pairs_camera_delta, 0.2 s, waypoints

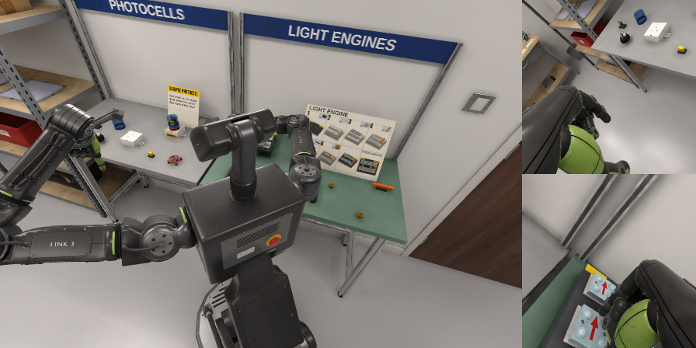R -104 -221 1338, 1 51 86, 25 -83 49, 0, tips 21 44 80, 17 49 125, 6 44 75, -10 40 66, -23 38 60. L -508 -41 769, -5 71 70, 73 50 -47, 36, tips 15 -12 124, 15 -82 125, 6 -43 74, -10 -40 66, -22 -39 59. Base. Camera 870, 5 -71 -70

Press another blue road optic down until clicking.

R: position x=+11 y=-28 z=+21 rotation rx=+0.0 ry=-0.1 rz=+0.0 thumb thumb_x=+1 thumb_y=+0 thumb_z=+0 index index_x=+0 index_y=-1 index_z=+0 middle middle_x=+0 middle_y=-1 middle_z=+0 ring ring_x=+0 ring_y=+0 ring_z=+0 little little_x=+0 little_y=+0 little_z=+0 | L: position x=+1 y=+1 z=-2 rotation rx=+0.1 ry=+0.0 rz=+0.0 grip=+1 index index_x=+0 index_y=+0 index_z=+0 middle middle_x=+0 middle_y=+0 middle_z=+0 ring ring_x=+0 ring_y=+0 ring_z=+0 little little_x=+0 little_y=+0 little_z=+0 | base forward=+0 left=+0 turn_left=+0.0
